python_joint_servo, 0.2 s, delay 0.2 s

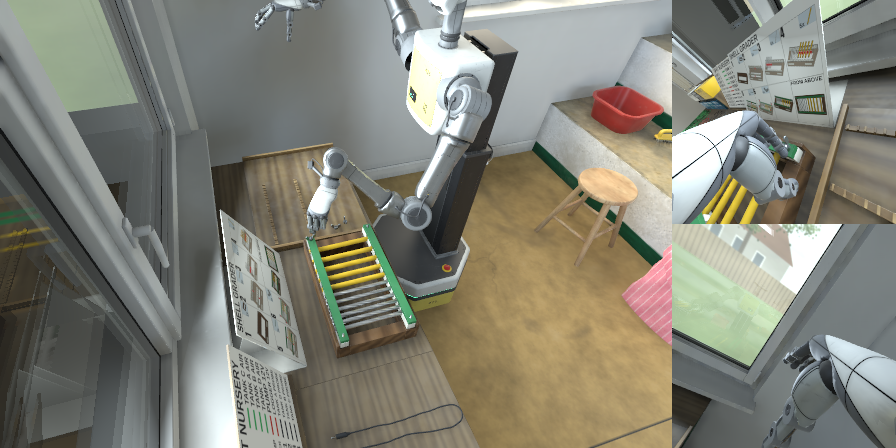R joints -12 128 29 112 -102 43 -115, 589 -354 492, 43 0 -90, 89 -15 43, 104, tips 9 -10 133, 25 112 135, 7 113 135, -11 113 131. L joints 25 22 -19 111 -7 -115 68, 604 313 118, 1 -1 -100, -64 -77 0, 20, tips 14 -25 134, 18 -76 135, 6 -47 80, -11 -43 71. Torso joints 731. Base. Camera 808 1208 1101, -20 -66 -73, -96 28 0
right.servo_j([-0.215, 2.228, 0.501, 1.949, -1.777, 0.749, -2.004])
right.gripper.move(0.104)
right.move_thumb(0.009, -0.010, 0.133)
right.move_index(0.025, 0.112, 0.135)
right.move_middle(0.007, 0.113, 0.135)
right.move_ring(-0.011, 0.113, 0.131)
left.servo_j([0.438, 0.380, -0.340, 1.944, -0.119, -2.007, 1.195])
left.gripper.move(0.020)
left.move_thumb(0.014, -0.025, 0.134)
left.move_index(0.018, -0.076, 0.135)
left.move_middle(0.006, -0.047, 0.080)
left.move_ring(-0.011, -0.043, 0.071)
torso.move(0.731)
base.move(0.000, 0.000, 0.000)

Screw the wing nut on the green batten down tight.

right.servo_j([-0.218, 2.231, 0.501, 1.948, -1.777, 0.746, -2.002])
left.servo_j([0.472, 0.286, -0.206, 1.864, -0.229, -1.975, 1.035])
left.gripper.move(0.007)
left.move_thumb(0.016, -0.035, 0.134)
left.move_index(0.016, -0.068, 0.135)
left.move_middle(0.007, -0.047, 0.080)
base.move(0.000, 0.000, 0.001)
